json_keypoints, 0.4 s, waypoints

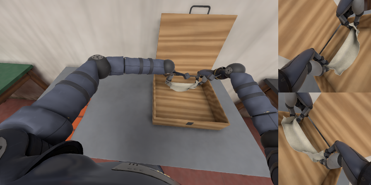R 681 -247 942, 5 0 -100, 82 57 4, 0, tips 17 37 125, 25 48 125, 7 46 125, -10 43 56, -22 42 51. L 647 -51 942, 5 1 -100, -96 27 -4, 0, tips 15 -38 125, 25 -50 126, 4 -49 126, -10 -43 56, -22 -42 51. Base. Head 15 52. Camera 122 19 1438, 60 16 -79, 26 -97 0
{"right": {"points": [675.1, -247.9, 1061.6, 672.9, -253.1, 941.3, 689.3, -241.7, 942.2], "thumb": [16.7, 37.2, 125.0], "index": [25.3, 47.8, 124.9], "middle": [7.4, 46.2, 125.2], "ring": [-10.1, 42.6, 55.6], "little": [-22.0, 42.0, 50.8]}, "left": {"points": [641.0, -52.4, 1062.1, 637.2, -48.3, 941.8, 656.5, -53.6, 942.7], "thumb": [15.2, -37.8, 125.3], "index": [24.8, -49.8, 125.6], "middle": [4.0, -49.3, 126.1], "ring": [-10.1, -43.3, 55.6], "little": [-21.8, -41.7, 50.6]}, "base": [0.0, 0.0, 0.000], "head": [0.260, 0.907]}

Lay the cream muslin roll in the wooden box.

{"right": {"points": [679.9, -230.8, 981.6, 690.0, -233.1, 861.6, 706.3, -221.9, 864.5], "thumb": [17.2, 57.2, 117.6], "index": [20.8, 38.3, 121.1], "middle": [5.3, 38.1, 120.5], "ring": [-10.6, 42.2, 55.9], "little": [-21.5, 41.9, 51.1]}, "left": {"points": [647.1, -33.9, 981.3, 655.2, -27.9, 861.3, 674.3, -33.4, 864.0], "thumb": [16.9, -59.8, 116.9], "index": [21.2, -39.9, 121.8], "middle": [5.4, -40.6, 121.4], "ring": [-10.4, -42.9, 55.5], "little": [-21.4, -41.7, 50.6]}, "base": [0.1, 0.0, 0.000], "head": [0.259, 0.905]}
